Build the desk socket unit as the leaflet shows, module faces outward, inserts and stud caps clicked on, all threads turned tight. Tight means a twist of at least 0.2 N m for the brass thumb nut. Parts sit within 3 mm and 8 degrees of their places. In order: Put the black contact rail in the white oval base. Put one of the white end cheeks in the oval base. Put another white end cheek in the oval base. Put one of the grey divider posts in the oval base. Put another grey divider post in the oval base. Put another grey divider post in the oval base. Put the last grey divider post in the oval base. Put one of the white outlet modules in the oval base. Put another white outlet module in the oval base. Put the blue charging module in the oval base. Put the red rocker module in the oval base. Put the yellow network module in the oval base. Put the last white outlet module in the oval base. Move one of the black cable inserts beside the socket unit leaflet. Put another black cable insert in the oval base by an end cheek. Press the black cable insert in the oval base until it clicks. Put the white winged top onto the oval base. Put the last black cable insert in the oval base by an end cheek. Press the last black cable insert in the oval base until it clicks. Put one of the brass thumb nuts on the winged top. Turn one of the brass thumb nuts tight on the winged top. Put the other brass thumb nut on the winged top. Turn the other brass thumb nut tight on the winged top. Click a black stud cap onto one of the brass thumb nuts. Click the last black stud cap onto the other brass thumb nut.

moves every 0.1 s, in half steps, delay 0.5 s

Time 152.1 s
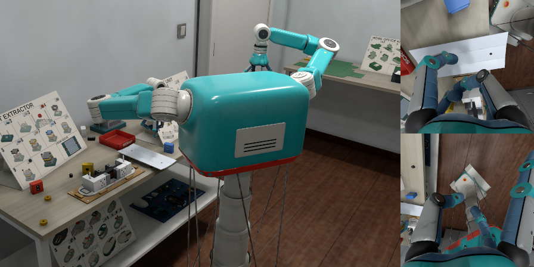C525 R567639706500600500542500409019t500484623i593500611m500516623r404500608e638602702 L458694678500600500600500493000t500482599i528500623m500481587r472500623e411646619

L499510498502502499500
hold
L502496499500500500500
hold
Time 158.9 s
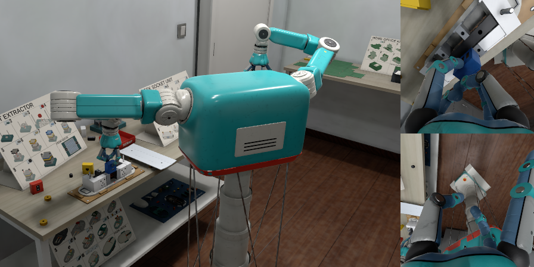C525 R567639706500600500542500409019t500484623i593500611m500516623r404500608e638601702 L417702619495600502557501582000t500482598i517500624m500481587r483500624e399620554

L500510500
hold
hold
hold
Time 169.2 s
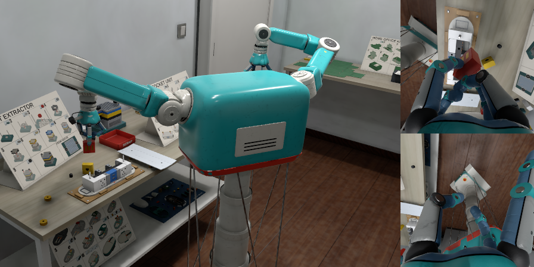C525 R567639706500600500542500409019t500484623i593500611m500516623r404500608e638601702 L399678613496600494408494461000t500482598i517500624m500481587r483500624e407594550

L502510499
hold
hold
L501496497499500503500
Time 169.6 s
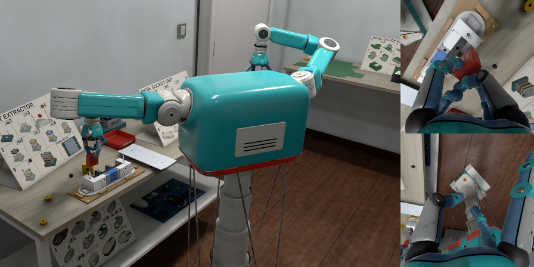C525 R567638706500600500542500409019t500484623i593500611m500516623r404500608e638601702 L400693614495600493438491422000t500482598i517500624m500481587r483500624e401617549

L503498496
L503506496
L501514497
L499512498
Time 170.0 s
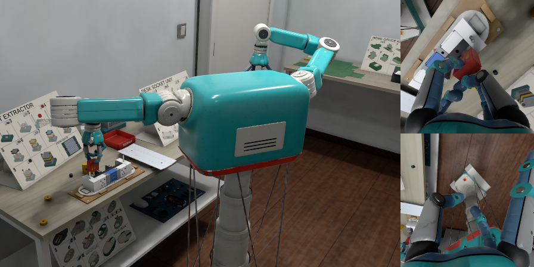C525 R567639706500600500542500409019t500484623i593500611m500516623r404500608e638601702 L400698614496600493442492419000t500482598i517500624m500481587r483500624e401622549

L500506500
L504502503
L505498504
L504498503502500499500
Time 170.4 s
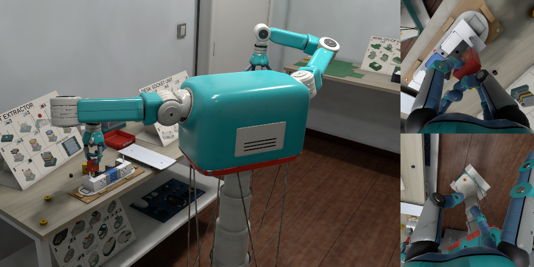C525 R567639706500600500542500409019t500484623i593500611m500516623r404500608e638601702 L401698613494600493442491419000t500482598i517500624m500481587r483500624e401622549

L501498497504500498500
L499500494508500494500
L496500493513500491500
L494498494
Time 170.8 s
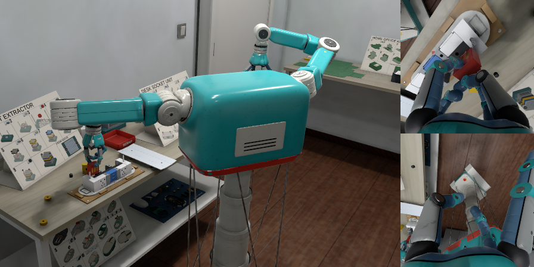C525 R567639706500600500542500409019t500484623i593500611m500516623r404500608e638601702 L401701614494600493442491419000t500482598i517500624m500481587r483500624e401624549

hold
L496498500
L494498501
hold
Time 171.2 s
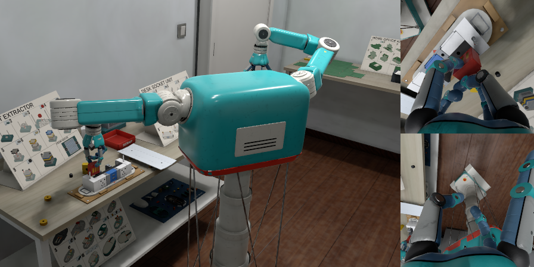C525 R567639706500600500542500409019t500484623i593500611m500516623r404500608e638601702 L401701614497600496442495419000t500482598i517500624m500481587r483500624e401623548

L502500499
L502506499
L501508497
L501506497
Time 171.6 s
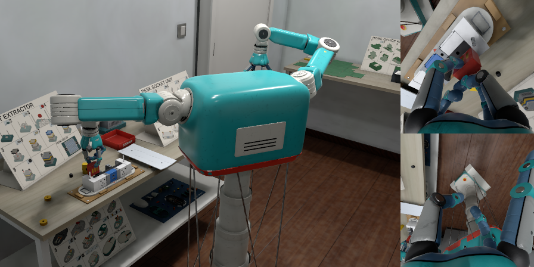C525 R567639706500600500542500409019t500484623i593500611m500516623r404500608e638601702 L400701613499600499442499419000t500482598i517500624m500481587r483500624e402620547

hold
hold
hold
L501516502494500501500
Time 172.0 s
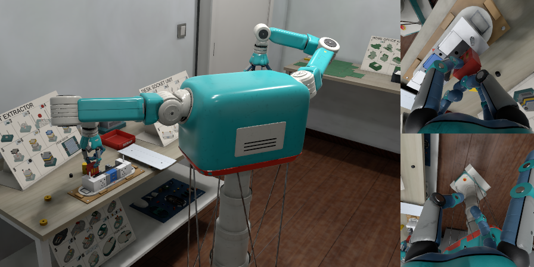C525 R567639706500600500542500409019t500484623i593500611m500516623r404500608e638601702 L400702613499600499442499419000t500482598i517500624m500481587r483500624e402621547

L504534503488500502500
L504534503
L502522499
L502510499
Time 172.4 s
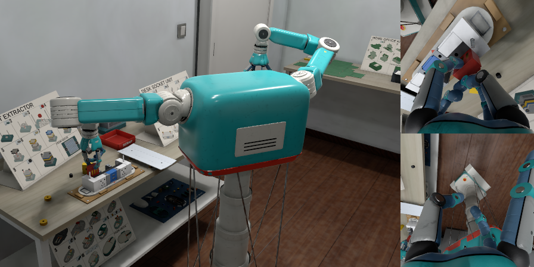C525 R567639706500600500542500409019t500484623i593500611m500516623r404500608e638601702 L400703613499600499442499418000t500482598i517500624m500481587r483500624e402622547

hold
hold
hold
Lt500496494i504500500r496500500
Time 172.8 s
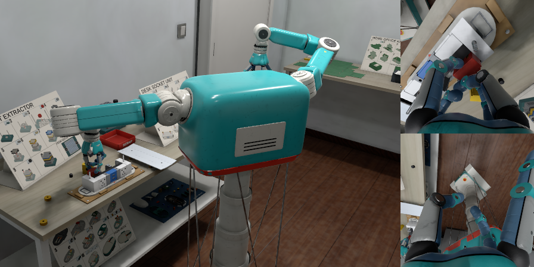C525 R567639706500600500542500409019t500484623i593500611m500516623r404500608e638601702 L400709614499600494442494419000t500482598i517500624m500481587r483500624e401630549

hold
hold
Lt500496493i504500500r496500500
Lt500496492
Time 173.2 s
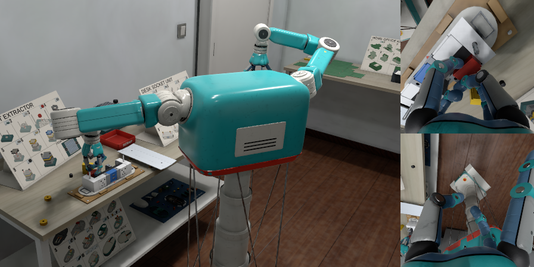C525 R567639706500600500542500409019t500484623i593500611m500516623r404500608e638601702 L400710614498600494442494419000t500482598i517500624m500481587r483500624e401632549

Lt500496491r497500499
Li501500499
Lt500496491i501500499
hold
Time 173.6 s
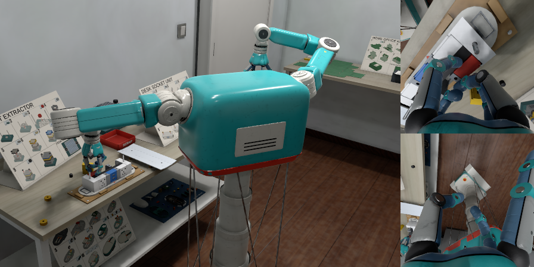C525 R567639706500600500542500409019t500484623i593500611m500516623r404500608e638601702 L400710614498600494442494419000t500482599i520500624m500481588r480500624e401632549

hold
L501488497
L501476497
L500464500
L500456500
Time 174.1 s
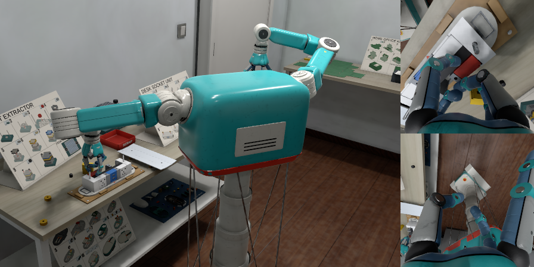C525 R567639706500600500542500409019t500484623i593500611m500516623r404500608e638601702 L400710614498600494442494419000t500482599i522500623m500481587r477500623e401632549

L500452500
L502454499
L502470499
hold
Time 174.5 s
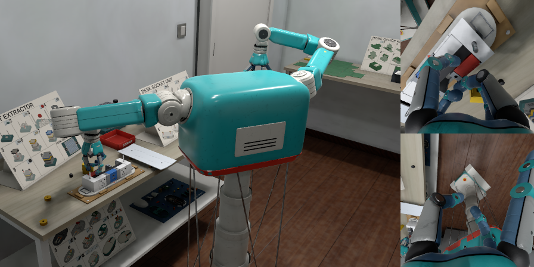C525 R567639706500600500542500409019t500484623i593500611m500516623r404500608e638601702 L400708613498600494442494419000t500482599i523500623m500481587r477500623e401630549

hold
hold
hold
Li505500500r495500500
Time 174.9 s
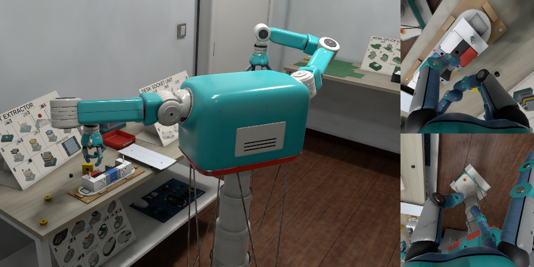C525 R567639706500600500542500409019t500484623i593500611m500516623r404500608e638601702 L400699614498600494442494419000t500483599i523500623m500481587r477500623e401622548

hold
hold
hold
hold
hold
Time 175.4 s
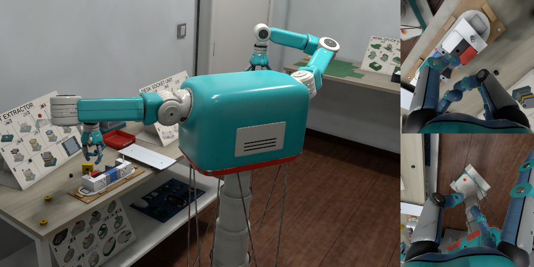C525 R567639706500600500542500409019t500484623i593500611m500516623r404500608e638601702 L400698614498600494442494419000t500482599i523500623m500481587r477500623e401621548

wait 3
L490498519502522499500
L479500541501544497500
L472500553503556496500
L470500559503562496500
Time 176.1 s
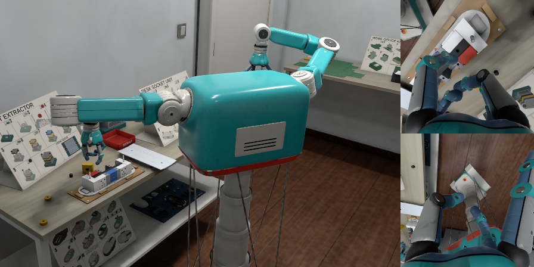C525 R567639706500600500542500409019t500484623i593500611m500516623r404500608e638601702 L400698614498600494442494419000t500482599i528500623m500481587r472500623e401621548

L470500559504564498500
L470502559505564497500
L470508559505562497500
L473514555504558498500
